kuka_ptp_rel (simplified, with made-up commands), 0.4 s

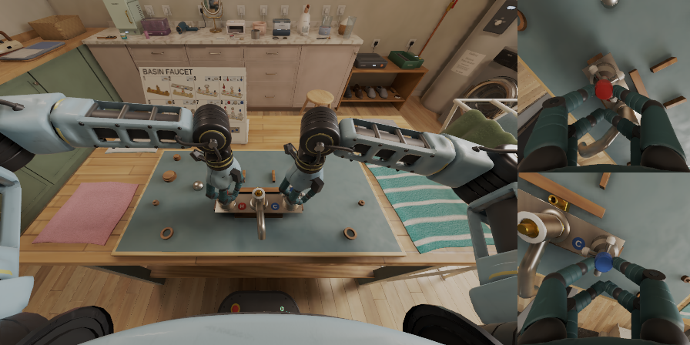R joints 83 42 -81 122 -92 96 -36, 381 -111 118, 0 -1 -100, 42 -91 1, 18, tips 18 -17 130, 19 17 131, -19 6 127, -19 -5 127. L joints 108 35 -106 117 -79 78 48, 389 84 118, 0 0 -100, 86 -51 0, 17, tips 18 17 131, 19 -17 131, -19 -5 127, -19 6 127. Torso joints 700. Base. Head 0 51. Camera 130 0 534, 63 0 -78, 0 -100 0

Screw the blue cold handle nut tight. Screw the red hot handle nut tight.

R: PTP_REL {A1 -0.33, A2 -3.62, A3 0.20, A4 -2.14, A5 -0.59, A6 0.66, A7 49.14}
R: GRIP(2.8)
L: PTP_REL {A1 -1.26, A2 3.74, A3 1.22, A4 2.82, A5 -1.39, A6 1.34, A7 -48.26}
L: GRIP(2.5)
